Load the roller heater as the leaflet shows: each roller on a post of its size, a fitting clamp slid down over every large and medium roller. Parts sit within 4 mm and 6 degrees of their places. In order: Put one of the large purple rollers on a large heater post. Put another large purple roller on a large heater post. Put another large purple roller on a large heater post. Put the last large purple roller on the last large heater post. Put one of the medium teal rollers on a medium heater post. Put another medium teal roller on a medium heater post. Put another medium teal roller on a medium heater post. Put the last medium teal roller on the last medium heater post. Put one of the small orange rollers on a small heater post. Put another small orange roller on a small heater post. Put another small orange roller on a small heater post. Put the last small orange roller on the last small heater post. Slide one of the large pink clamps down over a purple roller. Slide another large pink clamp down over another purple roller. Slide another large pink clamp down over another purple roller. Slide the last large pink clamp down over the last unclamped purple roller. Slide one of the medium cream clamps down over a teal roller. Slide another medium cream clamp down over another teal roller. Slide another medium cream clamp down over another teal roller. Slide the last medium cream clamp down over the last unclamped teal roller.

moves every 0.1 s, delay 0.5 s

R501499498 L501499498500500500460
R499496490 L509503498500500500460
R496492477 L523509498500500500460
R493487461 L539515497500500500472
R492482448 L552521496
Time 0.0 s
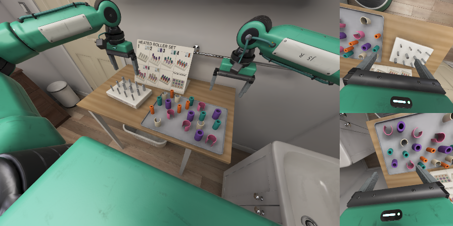C550 R562578350499600500407499538110e630535287 L450574381500600500407500538110e375532328

R490479441 L559525495e540489530
R488479440 L560526495e545490530
R488479439e509483482 L557529496e546496529
R488479439e508482482 L554534497e546504528
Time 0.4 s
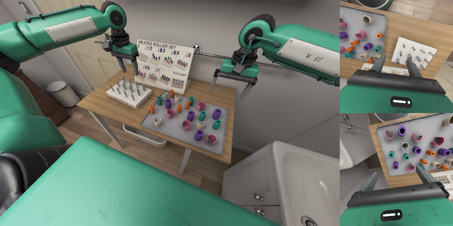C550 R560576341499600500407500538110e633533283 L459578381500600499407500538052e380530332

R488478439e506482483 L547541497501500499500e542508525
R488479439500500501500e504481484 L536548497
R488479440e502481485 L522544498
R488480442e499478485 L510533499
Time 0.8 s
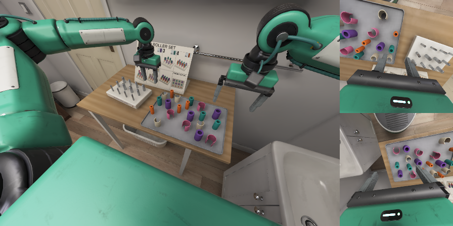C550 R555567316499600500407499538110e638527275 L483590380499600499407500538052e397527345

R489483451 L502520500
R492487465 L500507500
R496493480
R498497491
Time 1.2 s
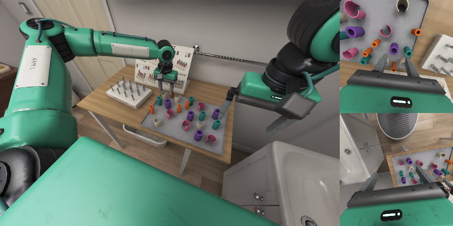C550 R551559290499600501407499538110e640518268 L499609379500600499407500538052e412532353

hold
hold
hold
hold
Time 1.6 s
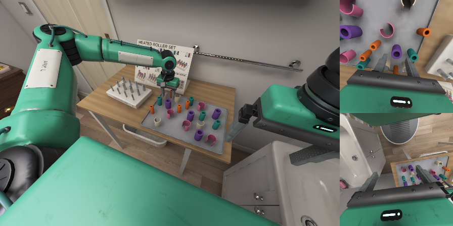C550 R548553275499600501407499538110e639511264 L500614379500600500407500538052e414534355

L500499498
R500499498 L500498498
hold
hold
L499501498
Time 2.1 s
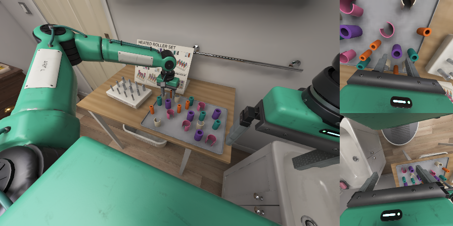C550 R548553274499600500407499538110e639511264 L500614379500600500407500538052e413534354

L499508499
L498517499
L499523500
L499524500
L500521499
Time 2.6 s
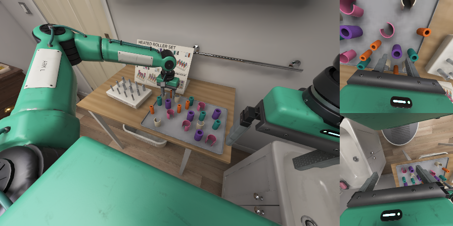C550 R548553274499600500407499538110e639511264 L500614379500600500407500538052e413534354

L500516499
L500509499
hold
hold
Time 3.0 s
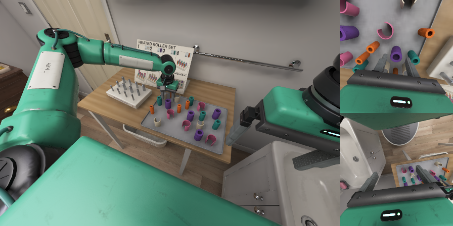C550 R548553274499600500407499538110e639511264 L499620379500600500407500538052e414537355

hold
L500499499500500500481
hold
hold
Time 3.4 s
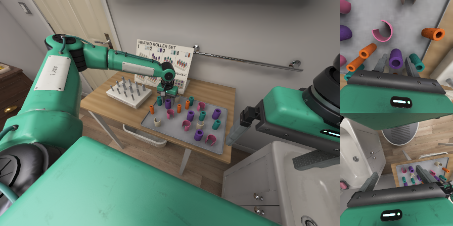C550 R548553274499600500407499538110e639511264 L499628379500600500407500538052e414541356

hold
L500492499
L500479499500500500495e499488498
L500464499e497481496
L499451498e497480495
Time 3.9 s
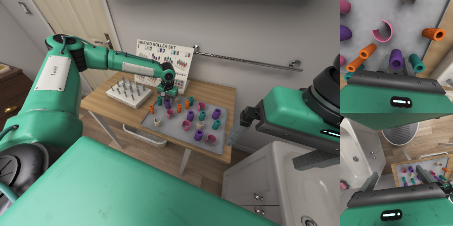C550 R548553274499600500407499538110e639511264 L499628379500600500407500538037e415541356

L496446501e492480493
L488446506e489481491
L476456515e482487489
L463470524e477495488
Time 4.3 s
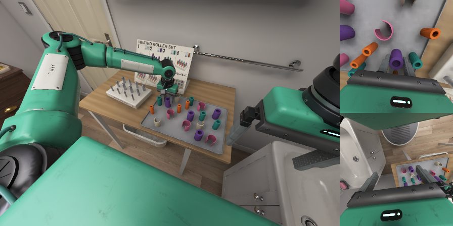C550 R548553274499600500407499538110e639511264 L499622379500600500407500538037e414539355

L454483531e474502488
R499499499 L450491534e475507489
L450495534e479506490
L450497534
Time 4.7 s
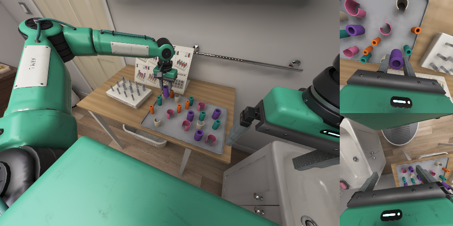C550 R548553274499600500407499538110e639511264 L494598383500600500407500538037e407528351

L451496534
L450497534
L450496534e492504495
L450496533e495503497
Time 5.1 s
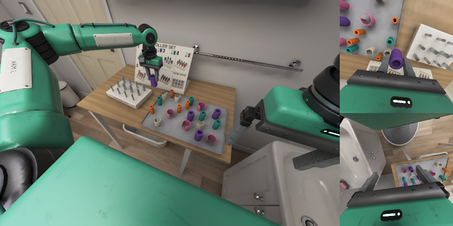C550 R548553274499600500407499538110e639511264 L473594397501600499407501538037e396530345

L451496533e499503500
L451497534e503503502
L452499533e507503505
L454502531e510504507
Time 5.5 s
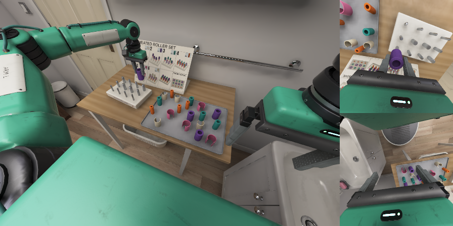C550 R548553274499600500407499538110e639511264 L452593412500600499407501538037e390533342

L463505526
L477509517
L490509508
L497504502
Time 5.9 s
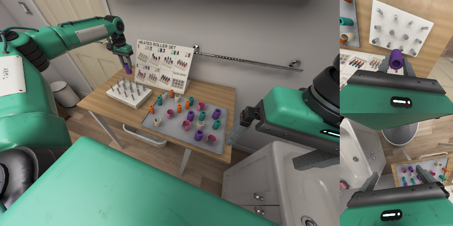C550 R548553274499600500407499538110e639511264 L432592425501600499407501538037e390534342

L500499499501500500500
hold
hold
hold
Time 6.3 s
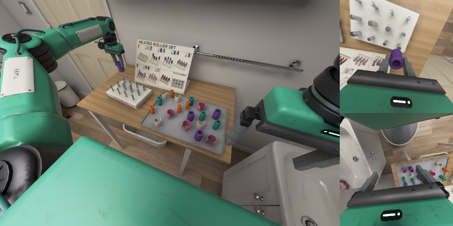C550 R548553274499600500407499538110e639511264 L418596435500600499407500538037e393537345

hold
L502498498
L502498498
hold
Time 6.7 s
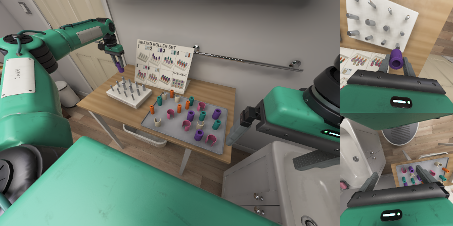C550 R548553274499600500407499538110e639511264 L418596435500600500407500538037e393537345

hold
L499503498
L497508497
L495511496
L496511496
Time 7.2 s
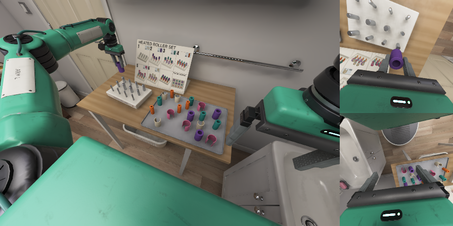C550 R548553274499600500407499538110e639511264 L418596435500600500407500538037e393537345

L498514497
L500517498
L500517498
L500515499
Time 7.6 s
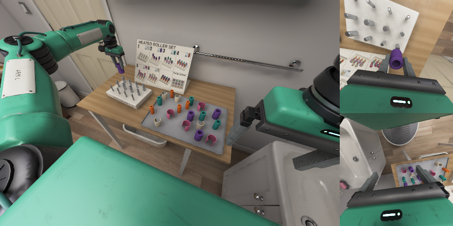C550 R548553274499600500407499538110e639511264 L417600434500600500407500538037e392539344

L500517499e504505503
L501522498e505507505
L501523498e505508505
L501519499
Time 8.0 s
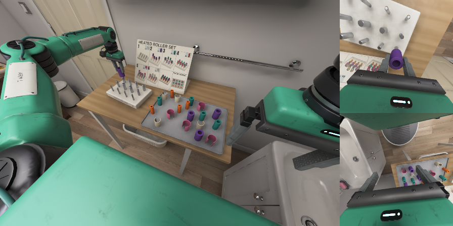C550 R548553274499600500407499538110e639511264 L416607434500600500407500538037e391542344

L500510499
hold
hold
hold
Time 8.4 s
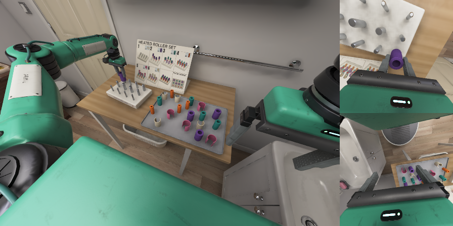C550 R548553274499600500407499538110e639511264 L416615434500600500407500538037e392544345

L501500499500500500511
hold
hold
hold
L500488498
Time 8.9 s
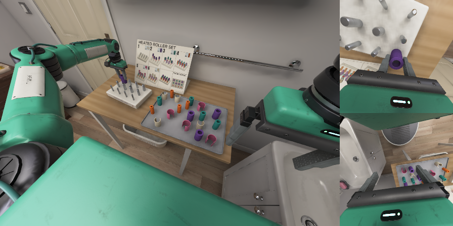C550 R548553274499600500407499538110e639511264 L416619434500600500407500538037e392546345

L500472498
L508464492
L523466482
L537476473e494487494
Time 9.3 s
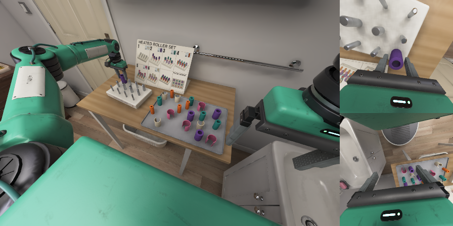C550 R548553274499600500407499538110e639511264 L416619434500600500407500538048e392546345

L546488468e496489495
L549497465
L550501464
L551502464
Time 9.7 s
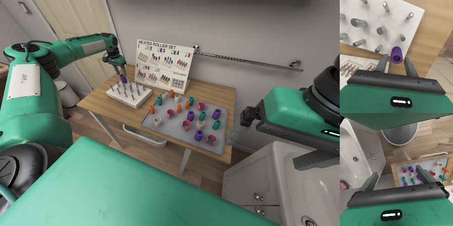C550 R548553274499600500407499538110e639511264 L417610433500600500407500538048e391543344

L552502464e510494506
L552502463
L551501463
L551501464
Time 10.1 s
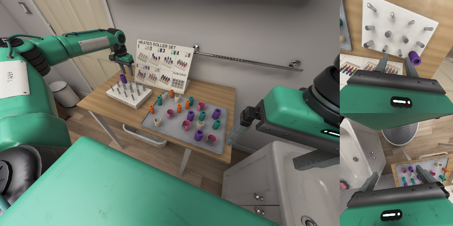C550 R548553274499600500407499538110e639511264 L435604421500600501407500538048e387538341

L551501464e523492513
L551501464
L551501464
L551502464
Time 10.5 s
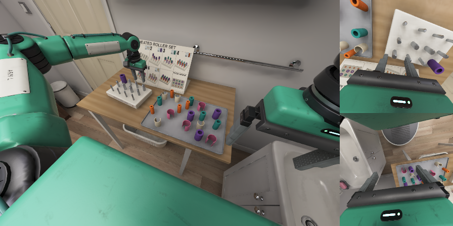C550 R548553274499600500407499538110e639511264 L460605404500600501407500538048e391536343

L550501464500500500500e536493515
L550502464e539491514
L550501464e543494514
L550502464e545497513
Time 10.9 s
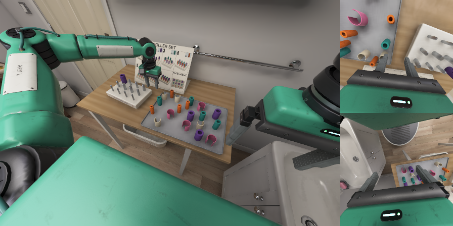C550 R548553274499600500407499538110e639511264 L482607389500600500407500538048e401534349

L550502465e547497511
L548506466e548500509
L545511467e547503507
L535516474e539506505
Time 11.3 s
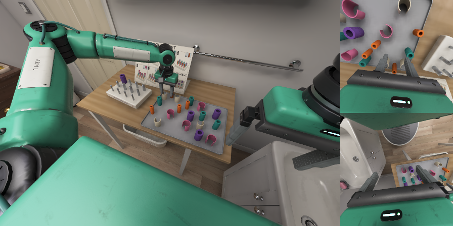C550 R547553274499600500407499538110e639511264 L503608374500600500407499537048e417530355

L520518485
L508514494
hold
hold
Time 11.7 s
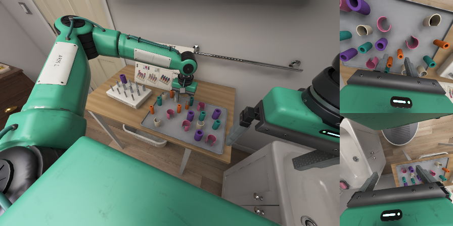C550 R547553274499600500407499538110e639511264 L522609362500600500407499537048e432530358

hold
L500499499
hold
hold
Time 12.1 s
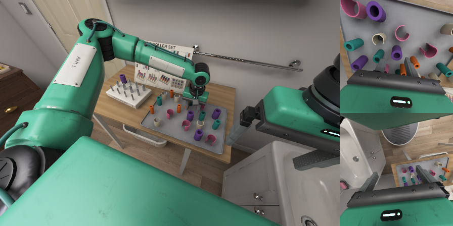C550 R547553274499600500407499538110e639511264 L532616354500600500407499537048e444532360

L498500500
hold
hold
hold
L499506500
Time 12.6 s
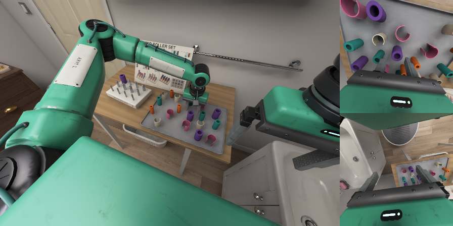C550 R547553274499600500407499538110e639511264 L532616354500600500407500538048e444532360

L498514501
L498518501
L499518500
L500516499
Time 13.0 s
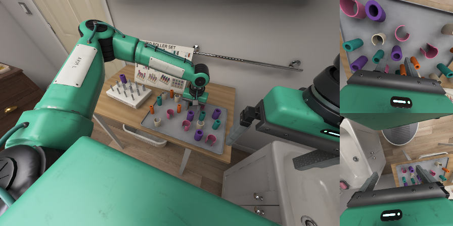C550 R547553274499600500407499538110e639511264 L532617355500600500407500538048e444532360

L500513499
L500507499
hold
hold
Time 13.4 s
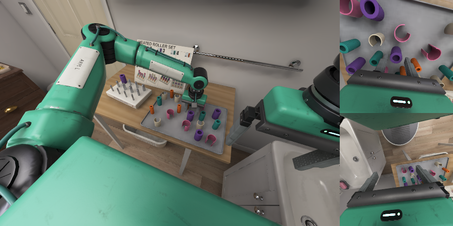C550 R547553274499600500407499538110e639511264 L532622355500600500407500538048e444535361

L499499499500500500485
hold
hold
hold
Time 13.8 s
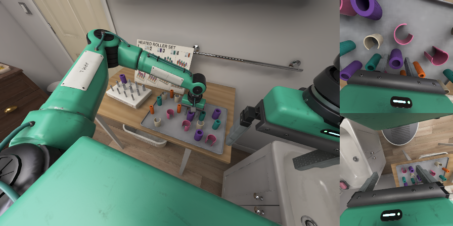C550 R547553274499600500407499538110e639511264 L532628355500600500407500538048e445539361

L499497499500500500495
L499487499
L500474499e497486498
L500460499e496478496
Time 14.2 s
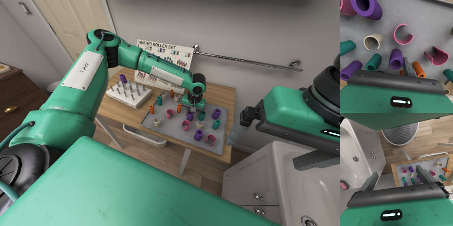C550 R547553274499600500407499538110e639511264 L532628355500600500407500538037e445539361

L497451500e493474494
L486451506
L472456513
L457470522
L447484528e449501491
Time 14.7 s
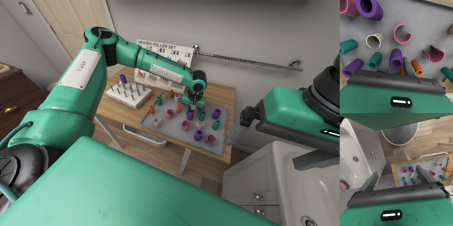C550 R547553274499600500407499538110e639511264 L532622355500600500407500538037e444536361

L442493531e448503488
L441496531e450506486
L442497530e454509485
L442497530e456510483
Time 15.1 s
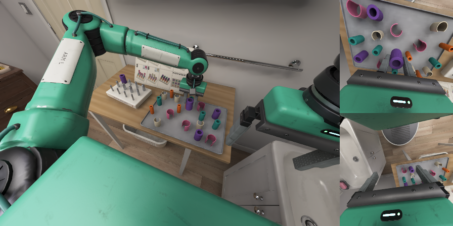C550 R547553274499600500407499538110e639511264 L524601359500600500407500538037e430526357

L442497531e460510482
L442497531e464510482
L442497531e468510482
L443497530e472510483
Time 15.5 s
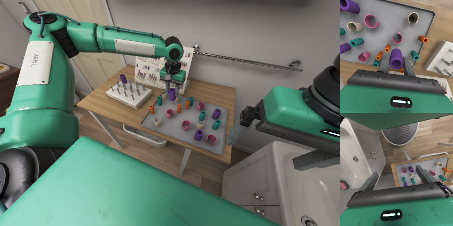C550 R547553274499600500407499538110e639511264 L503598371501600500407501538037e413527352

L443497530e476509484
L443496530e480508486
L443496530e484507488
L443497530e488505490
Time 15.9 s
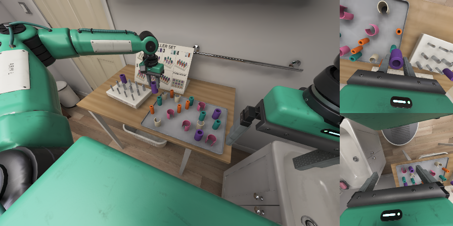C550 R548553274499600500407499538110e639511264 L478597384501600500407501538037e394532344

L445500529
L450503527
L464508520
L478510512
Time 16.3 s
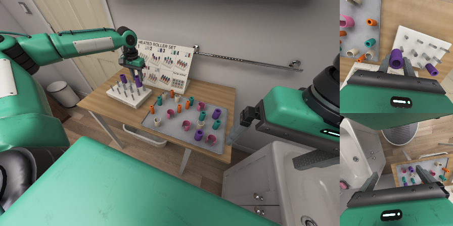C550 R548553274499600500407499538110e639511264 L449597399501600500407501538037e381537335

L491506505
hold
hold
hold
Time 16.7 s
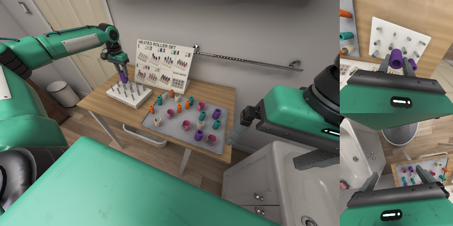C550 R548553274499600500407499538110e639511264 L426598412500600499407500537037e377539332

hold
hold
L502498498
hold
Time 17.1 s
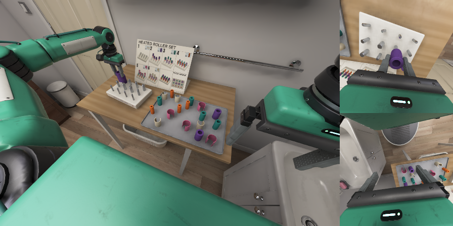C550 R548553274499600500407499538110e639511264 L422600414500600500407500538037e377540332

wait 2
L501504499
L502509500
L501511500
L501511499
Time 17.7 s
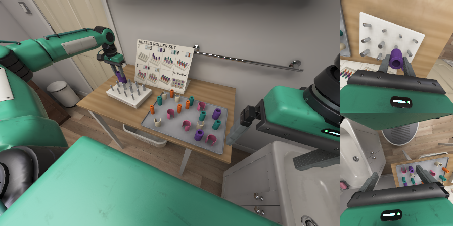C550 R548553274499600500407499538110e639511264 L423600414500600500407500538037e377540332

L500511498e502500502
L500512499
L501517499
L501523499
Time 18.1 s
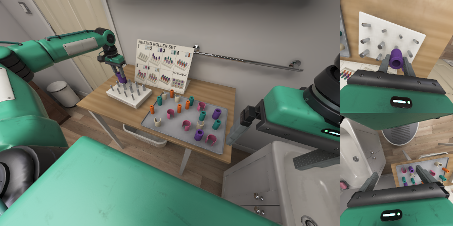C550 R548553274499600500407499538110e639511264 L423602414500600500407500538037e378541333

L501523499
L501519499
L501510498
hold
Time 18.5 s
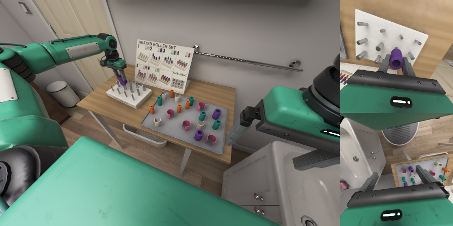C550 R548553274499600500407499538110e639511264 L423608414500600500407500538037e378542333

hold
L500500499500500500511
hold
hold
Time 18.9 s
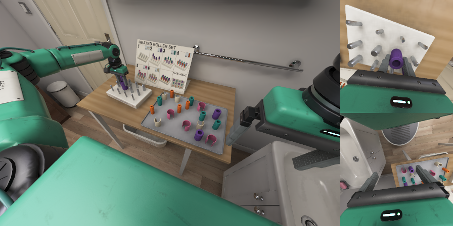C550 R548553274499600500407499538110e639511264 L423619414500600500407500538037e379545334

hold
L501489498
L501473498
L510464495e502488500
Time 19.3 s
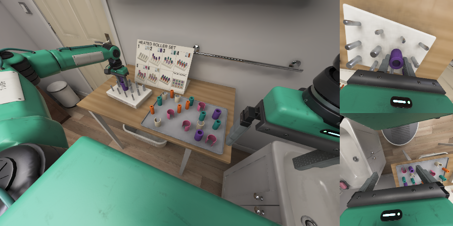C550 R548553274499600500407499538110e639511264 L423619414500600500407499538048e378545334

L527466488e506487504
L543476482e510488507
L553489479
L558497477
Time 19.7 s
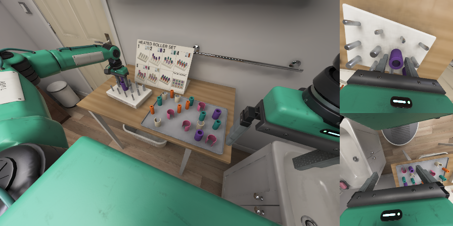C550 R548553274499600500407499538110e639511264 L423618414500600500407500538048e378545334

L559500477
L558501476e525492518
L559501476e529489519
L559500476
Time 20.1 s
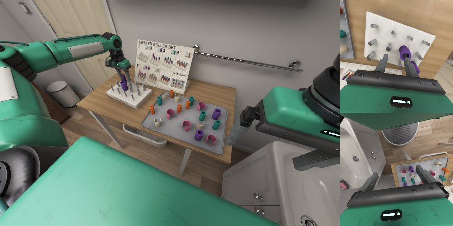C550 R548553274499600500407499538110e640511264 L434605410500600501407500537048e380540335

L559501476
L559501477e538494520
L559501476e542492519
L558501476e545494518
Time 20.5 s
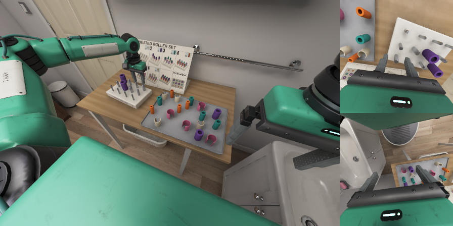C550 R548553274499600500407499538110e639511264 L461605400499600500407499537048e391536343

L559501476e545496516
L559500477e549498515
L558501477e550497512
L558501477e552500510
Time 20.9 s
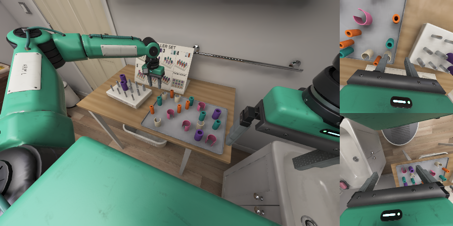C550 R548553274499600500407499538110e639511264 L487606390499600500407499537048e407533351

L558501476e553500507
L558501476e555501504
L558501476e556502501
L558501476e556504498
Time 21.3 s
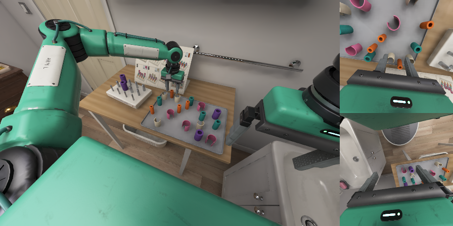C550 R547553274499600500407499538110e639511264 L512607381499600500407499537048e427531358

L558502477e557507495
L555506478e555509492
L552511479e552512490
L540515483500500499500e542514491
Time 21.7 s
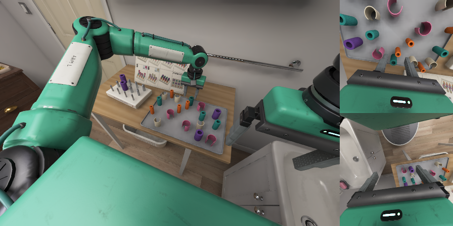C550 R547553274499600500407499538110e639511264 L534607372499600500407499537048e444530360

L523518490e526513494
L509515496e511512498
Le503508500
hold
